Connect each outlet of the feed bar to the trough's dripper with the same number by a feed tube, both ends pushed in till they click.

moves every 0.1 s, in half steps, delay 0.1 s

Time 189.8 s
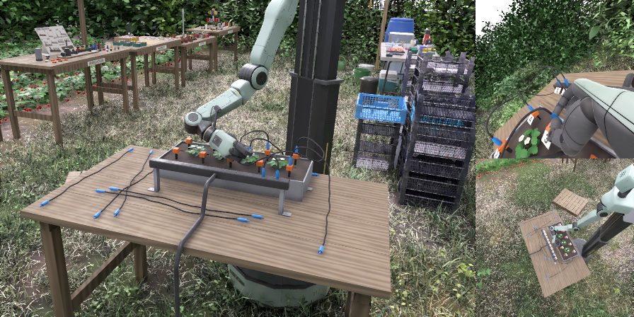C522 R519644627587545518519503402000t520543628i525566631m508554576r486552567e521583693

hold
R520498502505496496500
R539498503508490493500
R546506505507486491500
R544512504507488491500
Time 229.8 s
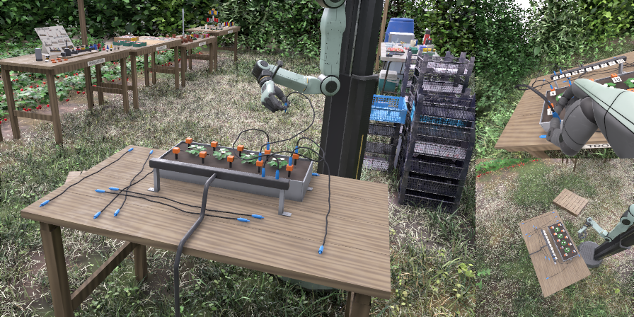C522 R559618694572560465450509414000t522543628i525566631m508554576r486552567e614602754

hold
B503500500
B510500500
R499500498 B520500500
B529500500
B537500500
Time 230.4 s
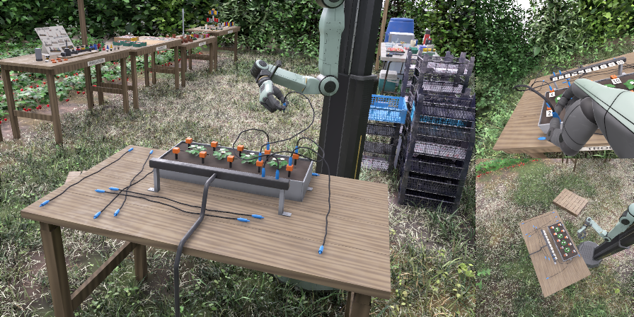C522 R556618692571561465450509414000t522543628i525566631m508554576r486552567e611602751

B544500500
B549500500
B554500500
B557500500
R497500499 B559500500
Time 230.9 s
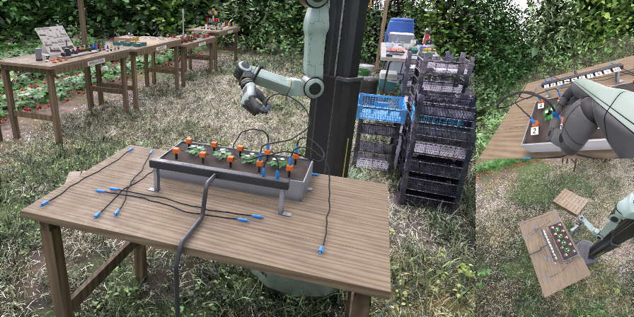C522 R537618680571560465450509414000t522543628i525566631m508554576r486552567e589602738

B559500500
B558500500
B555500500
B550500500
B544500500
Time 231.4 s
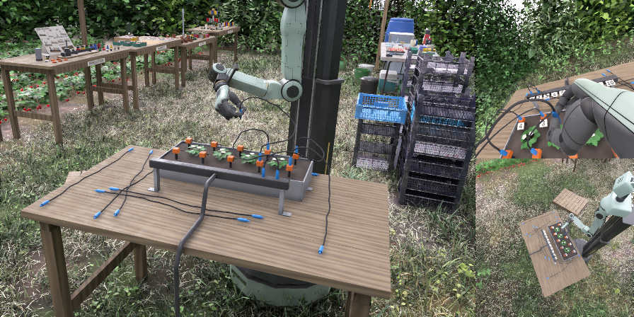C522 R507618661572560465450509414000t522543628i525566631m508554576r486552567e562602720

B538500500
B531500500
B522500500
B513500500
hold
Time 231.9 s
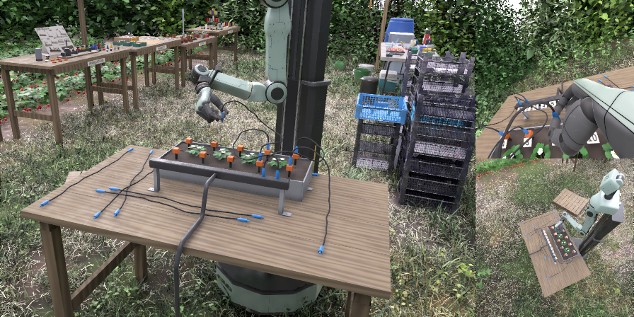C522 R490618650572560465450510414000t522543628i525566631m508554576r486552567e546602709

hold
hold
hold
hold
hold
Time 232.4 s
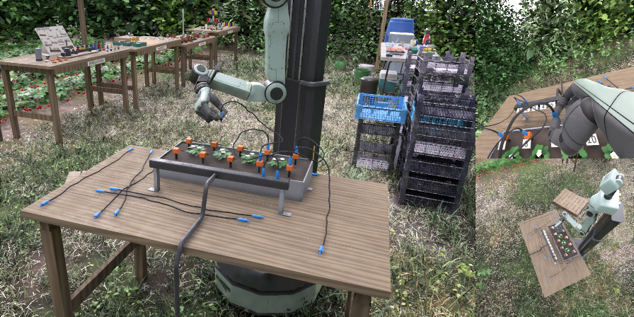C522 R490618650572560465450509414000t522543628i525566631m508554576r486552567e545602709

hold
hold
hold
hold
R499496498
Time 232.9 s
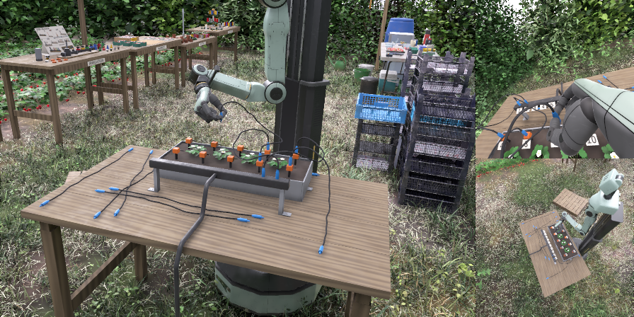C522 R490618650572560465450509414000t522543628i525566631m508554576r486552567e545602709

R503480490498500501500
R508464480494500502500
R514464455492492503500
R520474429492484501500t506522489i505478484
R522488412494480500500
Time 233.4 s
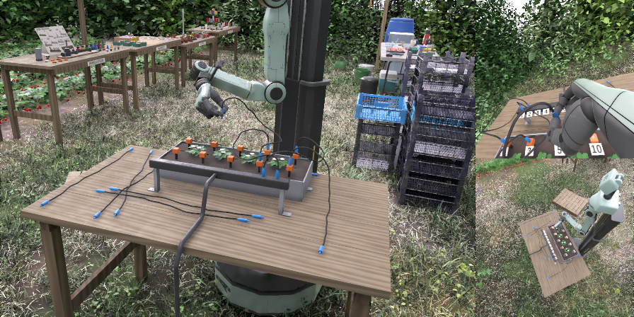C522 R492612644572560465452506412000t522543628i525566631m508554576r486552567e543602709

R524504405496476499500
R524518400497472499500
R524530398499468498500
R520542402499466498500
R521548408499466498500
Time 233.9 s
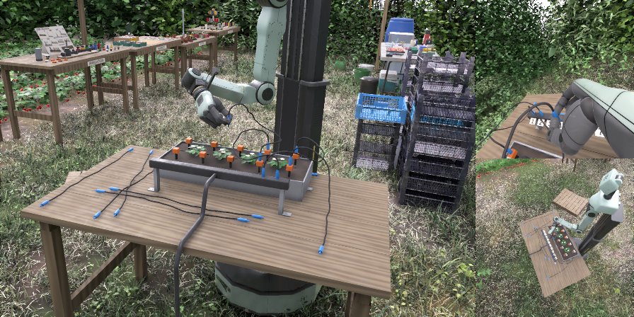C522 R498613621578559481473504404000t522543628i525566630m508554576r486552567e528602703

R520548419501470497500
R517544428502472499500
R516542437500474500500
R515542446499476498500
R513542453499476498500
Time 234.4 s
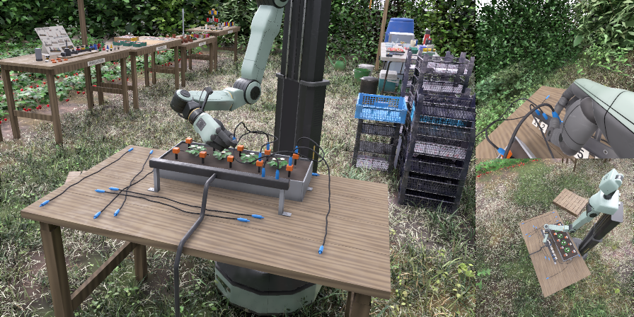C522 R504627598582556509508505400000t522543628i525566630m508554576r486552567e513597684

R509540461499480498500
R508538468497482499500
R508538474497484499500
R504536482498488501500
R503530490498492501500
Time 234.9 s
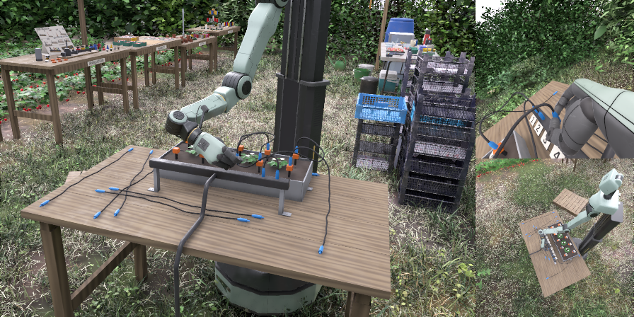C522 R507638588580554526528503404000t522543628i525566630m508554576r486552567e502587666

R501518496499496503500
hold
hold
R501498502500500500500
R504500501
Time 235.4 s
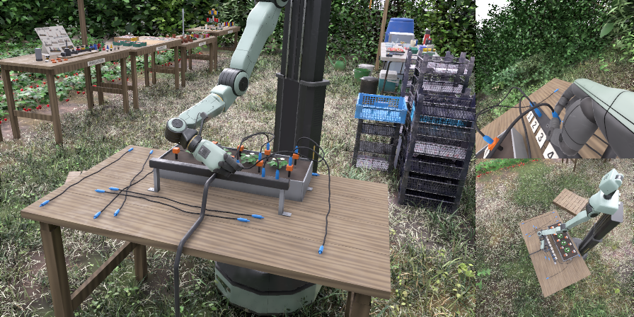C522 R508642587579555529532503405000t522543628i525566630m508554576r486552567e500583661

R521500505503502501500
R539502509505504502500
R547510513505504502500
R544516512505504502500
R524516507
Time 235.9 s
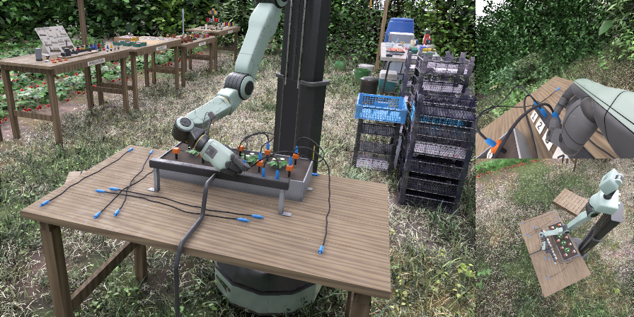C522 R513643588579555529531506405000t522543628i525566630m508554576r486552567e506589667

R506512500
hold
hold
hold
hold
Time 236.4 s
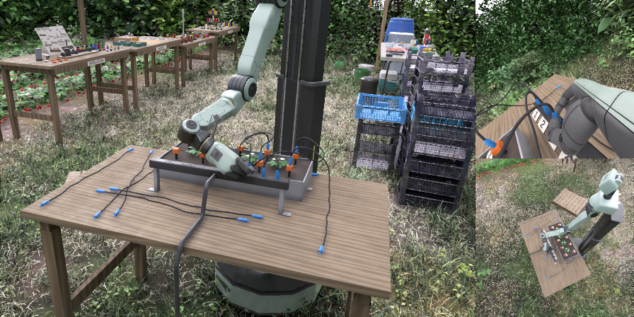C522 R518646589579555529529507405000t522543628i525566630m508554576r486552567e509590668

R500502500
R500508500
R500510500
R501510502
hold
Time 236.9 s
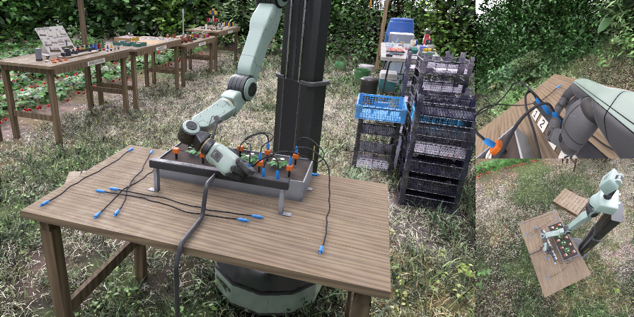C522 R518647589579555528529507405000t523543628i525566630m508554576r486552567e508590668

hold
R501510504t505522489i505477483
R502514506502500499500
R502516506
R502516506
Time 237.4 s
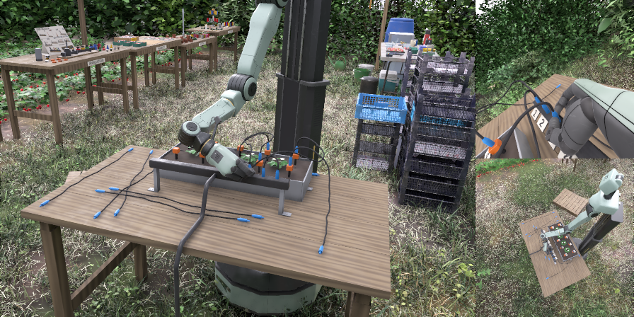C522 R518648589579555528530507405000t524543627i525566630m508554576r486552567e508590668

R501520508
R501522508
R500524506t502523487i505477485
R501526508
R498520507
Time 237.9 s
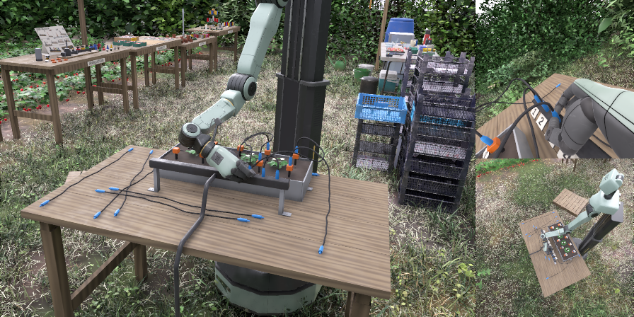C522 R518649590578555528530507405000t524543627i525566629m508554576r486552567e508589667

hold
hold
R499514504
R499508503
R501500502
